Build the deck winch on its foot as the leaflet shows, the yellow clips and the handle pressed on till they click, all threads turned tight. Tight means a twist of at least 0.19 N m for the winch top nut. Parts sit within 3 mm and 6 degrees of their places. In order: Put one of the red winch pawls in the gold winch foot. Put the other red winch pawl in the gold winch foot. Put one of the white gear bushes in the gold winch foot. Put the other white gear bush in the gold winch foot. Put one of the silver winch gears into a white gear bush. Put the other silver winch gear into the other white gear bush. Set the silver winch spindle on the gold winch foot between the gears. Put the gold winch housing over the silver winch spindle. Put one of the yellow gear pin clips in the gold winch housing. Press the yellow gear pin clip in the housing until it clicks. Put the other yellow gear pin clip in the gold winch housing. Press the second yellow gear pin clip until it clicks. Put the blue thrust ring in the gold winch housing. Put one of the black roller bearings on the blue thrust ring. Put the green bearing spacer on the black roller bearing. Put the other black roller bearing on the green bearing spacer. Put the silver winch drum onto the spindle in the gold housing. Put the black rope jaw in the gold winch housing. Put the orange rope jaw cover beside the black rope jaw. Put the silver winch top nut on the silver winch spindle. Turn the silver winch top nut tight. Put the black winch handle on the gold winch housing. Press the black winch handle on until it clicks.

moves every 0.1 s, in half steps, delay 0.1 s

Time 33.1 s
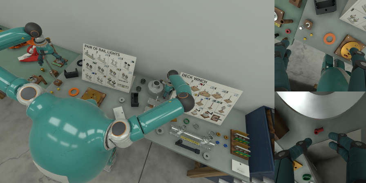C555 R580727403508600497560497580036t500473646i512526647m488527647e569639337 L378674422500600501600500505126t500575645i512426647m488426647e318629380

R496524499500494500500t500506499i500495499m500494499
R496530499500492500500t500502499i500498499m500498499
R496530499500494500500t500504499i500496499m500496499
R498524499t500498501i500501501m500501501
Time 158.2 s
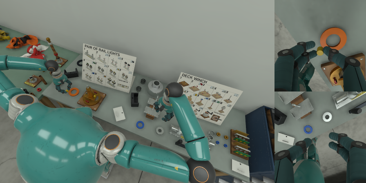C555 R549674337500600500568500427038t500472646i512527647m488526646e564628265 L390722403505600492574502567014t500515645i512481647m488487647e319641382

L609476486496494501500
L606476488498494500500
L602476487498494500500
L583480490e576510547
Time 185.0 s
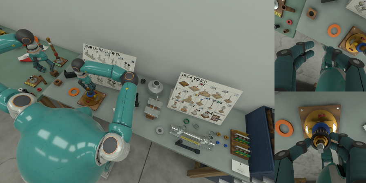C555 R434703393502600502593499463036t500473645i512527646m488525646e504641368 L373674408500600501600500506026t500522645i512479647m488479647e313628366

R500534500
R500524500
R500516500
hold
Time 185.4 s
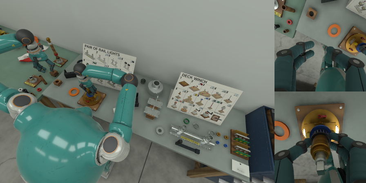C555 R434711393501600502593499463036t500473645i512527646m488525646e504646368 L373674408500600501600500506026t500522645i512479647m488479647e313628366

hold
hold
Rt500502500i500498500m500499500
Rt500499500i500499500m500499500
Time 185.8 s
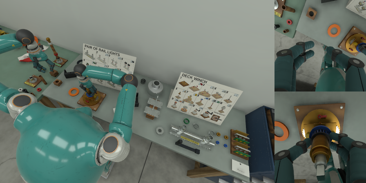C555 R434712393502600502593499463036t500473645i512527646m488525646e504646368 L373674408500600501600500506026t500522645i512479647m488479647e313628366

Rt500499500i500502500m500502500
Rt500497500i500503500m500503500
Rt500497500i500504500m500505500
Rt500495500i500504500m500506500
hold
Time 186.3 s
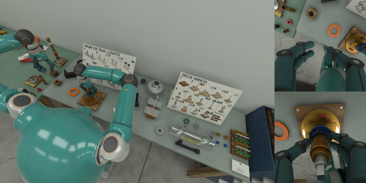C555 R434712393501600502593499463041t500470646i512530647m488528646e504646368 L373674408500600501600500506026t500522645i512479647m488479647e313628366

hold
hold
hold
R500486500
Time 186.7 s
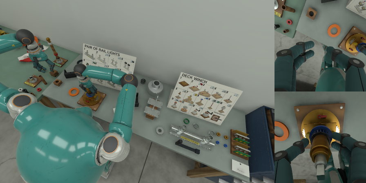C555 R434712393501600502593499463048t500467645i512532647m488532646e504646368 L373674408500600501600500506026t500522645i512479647m488479647e313628366

R500458498
R504428499500504500500
R511408498500512500500
R523398494500522500500
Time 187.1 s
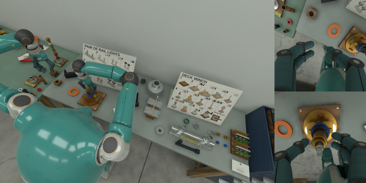C555 R434701393502600502592499461049t500466645i512532647m488532646e504641368 L373674408500600501600500506026t500522645i512479647m488479647e313628366

R543400490498532500500
R564418486498540500500
R585442482500542500500
R600468477500540500500
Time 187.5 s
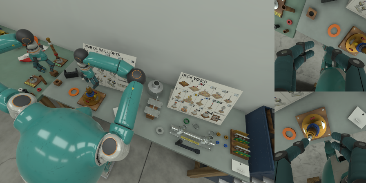C555 R445682390502600502579499439049t500466645i512532647m488532646e512630363 L373674408500600500600500506026t500522645i512479647m488479647e313628366

R608492476498540502500
R608510476498540502500
R606520478498540500500e590504444
R606524478498540500500
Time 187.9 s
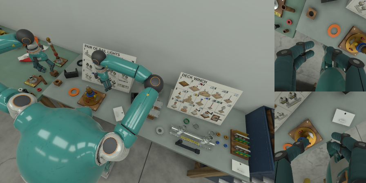C555 R468681385501600501558500418049t500466645i512532647m488532646e532629354 L373674408500600500600500506026t500522645i512479647m488479647e313628366

R607526476500542500500
R607526476500542500500
R607526476498540500500
R607526476498540500500
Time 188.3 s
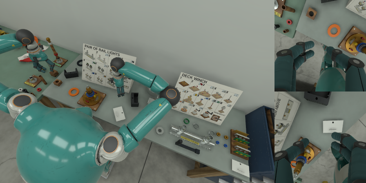C555 R491686380501600500530500405049t500466645i512532647m488532646e550631339 L373674408500600501600500506026t500522645i512479647m488479647e313628366

R607526476500540498500
R607526476500540498500e546506417
R607526476500540500500e539502416
R607526476500540500500
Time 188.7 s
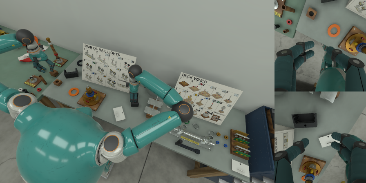C555 R513692375501600500500500400049t500466645i512532647m488532646e562634322 L373674408500600500600500506026t500522645i512479647m488479647e313628366

R607526474500540500500
R607526474500540500500
R605524473500542500500
R605526473500542500500
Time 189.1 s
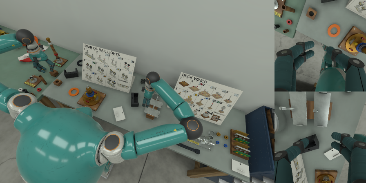C555 R536697370500600500471500404049t500466645i512532647m488532646e568635304 L373674408500600501600500506026t500522645i512479647m488479647e313628366

R605530473500540498500
R605534475500540498500
R605536475500540500500
R602538477500540500500
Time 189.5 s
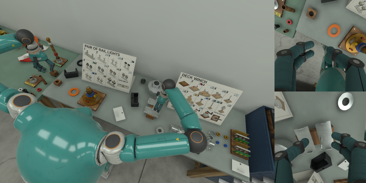C555 R559704365500600500443500418049t500466645i512532647m488532646e570637292 L373674408500600501600500506026t500522645i512479647m488479647e313628366

R602538477500540498500
R602540479500540498500
R602540479502540500500e501504494
R602542479502540500500
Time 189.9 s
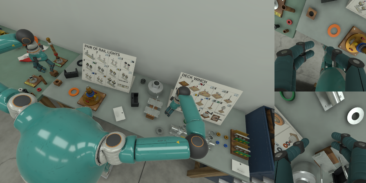C555 R581713360500600500421500438049t500466645i512532647m488532646e571639287 L373674408500600501600500506026t500522645i512479647m488479647e313628366

R602542479500540498500
R598542478500530498500
R598542478500516498500
R585536482
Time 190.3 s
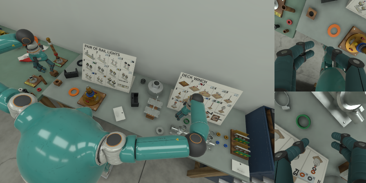C555 R602722356500600500408500460049t500466645i512532647m488532646e571642289 L373674408500600501600500506026t500522645i512479647m488479647e313628366

R568530487
R544518492
R521508496
hold
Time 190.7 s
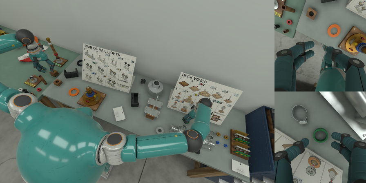C555 R615727353500600500408500461049t500466645i512532647m488532646e572648294 L373674408500600501600500506026t500522645i512479647m488479647e313628366

hold
hold
R496512501t500503500i500498500m500498500
R493524503498500500500t500505499i500496499m500497499
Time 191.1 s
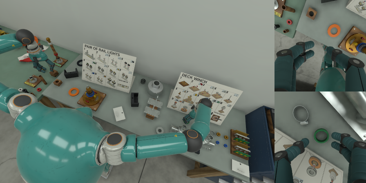C555 R615727353500600501408500461049t500466645i512532647m488532646e572648295 L373674408500600501600500506026t500522645i512479647m488479647e313628366

R495530503t500502500i500498500m500499500
R497530504
R498526502
R500520500t500499500i500501500
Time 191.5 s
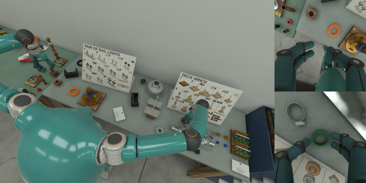C555 R614734354500600499408500461044t500469645i512530647m488531646e572651296 L373674408500600500600500506026t500522645i512479647m488479647e313628366

R502510500
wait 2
Rt500504500i500496500m500496500
Rt500505500i500495500
Rm500495500
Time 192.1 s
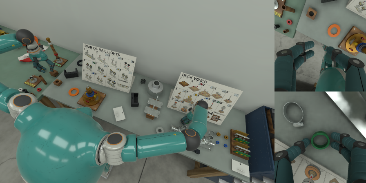C555 R614736354500600500408500461044t500469645i512530647m488531646e572652297 L373674408500600501600500506026t500522645i512479647m488479647e313628366

Rt500505500i500495500m500496500
Rt500505500i500495500m500496500
Rt500499500i500495500m500501500
Rt500503499i500498499m500498499
Rt500505498i500498499m500497499
R500498500t500505499
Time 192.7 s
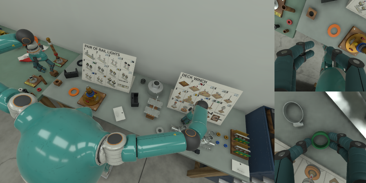C555 R614735354500600500408500461036t500472646i512525647m488527646e572652297 L373674408500600501600500506026t500522645i512479647m488479647e313628366

R500482500m500498500
R500468500
R500476500
hold
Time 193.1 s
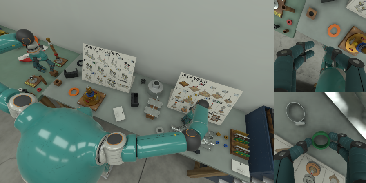C555 R614732354500600500408500461035t500474645i512526647m488527646e572651296 L373674408500600501600500506026t500522645i512479647m488479647e313628366

hold
R500500500
R494498499i500497499m500497499
R472490499
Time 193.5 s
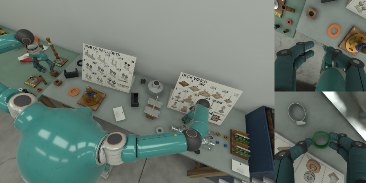C555 R614731354500600500408500461035t500474645i512526647m488527646e572650296 L373674408500600500600500506026t500522645i512479647m488479647e313628366

R447482500
R422472501
R404466500
R396464498t500504499m500497500
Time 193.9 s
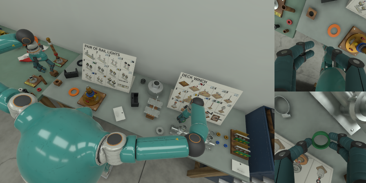C555 R601727354501600500408501461035t500474645i512525646m488526646e572645290 L373674408500600501600500506026t500522645i512479647m488479647e313628366

R394462500
R392464500
R392464500500498502500
R394464502500488502500
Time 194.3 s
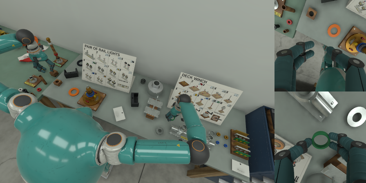C555 R579719353501600499408501461035t500474645i512525646m488526647e570639282 L373674408500600500600500506026t500522645i512479647m488479647e313628366

R394466502500476502500e496482499 Le500500502
R393466504500470502500
R393466508500466502500
R392470510500464502500
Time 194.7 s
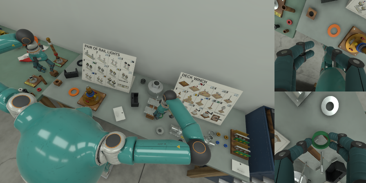C555 R556711353501600500416501445035t500474645i512525646m488526647e570636281 L373674408500600501600500506026t500522645i512479647m488479647e313628366

R393472514500466502500
R393472518500466502500
R392476524500466502500e498500573
R392478530500466500500e491496590
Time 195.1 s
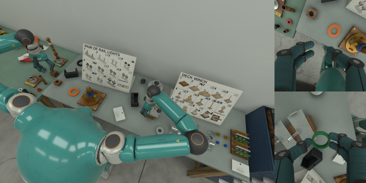C555 R533705356501600500434501425035t500474645i512525646m488526647e570636290 L373674408500600500600500506026t500522645i512479647m488479647e313628366

R396482535500466500500
R395482537500464502500
R395484537500464502500
R397484539500466500500
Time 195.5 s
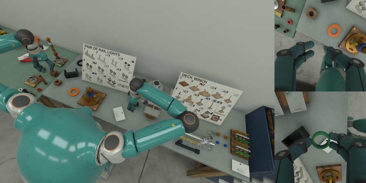C555 R510701364501600500455501411035t500474645i512525646m488526647e567636311 L373674408500600500600500506026t500522645i512479647m488479647e313628366

R397484539500466500500e445494606
R395484539500466500500e438490600
R396482541500466500500e431492595
R398484542500466502500e426496588
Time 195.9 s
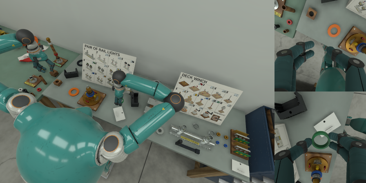C555 R488697372502600500479501402035t500474645i512525646m488526647e555635334 L373674408500600500600500506026t500522645i512479647m488479647e313628366

R396482541502466502500e420494578
R396484541502466500500
R396484541502466500500
R399486540500476500500
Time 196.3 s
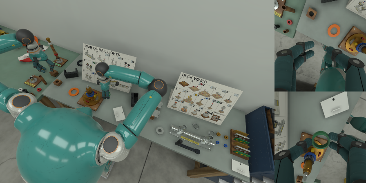C555 R466694381502600501505501400035t500474645i512525646m488526647e538634352 L373674408500600501600500506026t500522645i512479647m488479647e313628366

R399484540502486502500
R401482540
R405484539
R421488532
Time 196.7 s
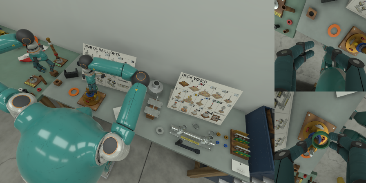C555 R444690389501600501514501401035t500474645i512525646m488526647e517633363 L373674408500600500600500506026t500522645i512479647m488479647e313628366

R443492524
R469494512
R491498504500500500500
hold
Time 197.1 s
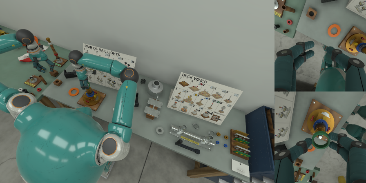C555 R433689393501600501514501401035t500474645i512525646m488526647e503632366 L373674408500600500600500506026t500522645i512479647m488479647e313628366

hold
R504508501503500507500
R508516502504500511500
R508528502
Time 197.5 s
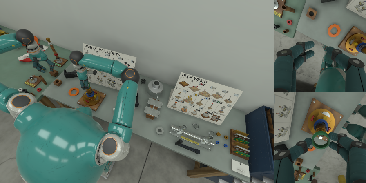C555 R434690393498600502514502401035t500474645i512525646m488526647e505633366 L373674408500600501600500506026t500522645i512479647m488479647e313628366

R504534501502500502500
R500534500
R498528500
R500522500
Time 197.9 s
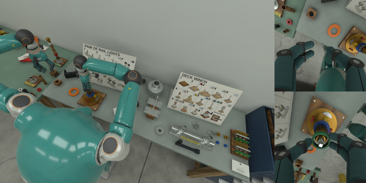C555 R435696394496600503514503401035t500474645i512525646m488526647e508637366 L373674408500600500600500506026t500522645i512479647m488479647e313628366

R500518500
R500524500
R500532500
R500534500
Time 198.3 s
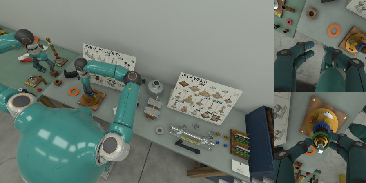C555 R434701394496600503514503401035t500474645i512525646m488526647e508639367 L373674408500600501600500506026t500522645i512479647m488479647e313628366

R500532500
R500524498
R502514500i500498500m500496499
R502506500
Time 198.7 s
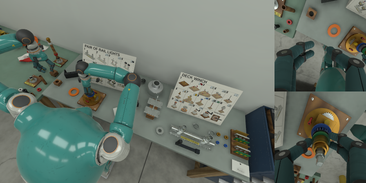C555 R434707393496600503514503401035t500474645i512525646m488526647e508643367 L373674408500600500600500506026t500522645i512479647m488479647e313628366

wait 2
Rt500503499m500497499
Rt500501500i500499500m500499500
Rt500499500i500501500m500501500
Rt500498500i500502500m500502500
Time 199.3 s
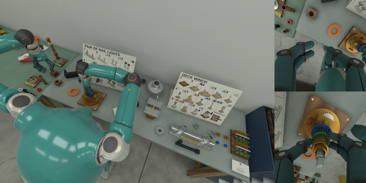C555 R435707394496600503514503401035t500474645i512525646m488526647e508643367 L373674408500600500600500506026t500522645i512479647m488479647e313628366

Rt500497500i500504500m500504500
Rt500496500i500505500m500505500
Rt500492500i500508500m500507500
Rm500506500
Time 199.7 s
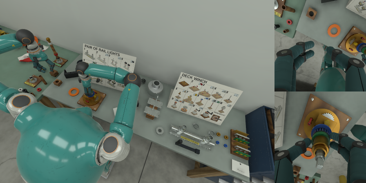C555 R435708394496600503514503401042t500470646i512529646m488530647e508643367 L373674408500600500600500506026t500522645i512479647m488479647e313628366

Ri500505500
hold
hold
Rt500499500
R500496500
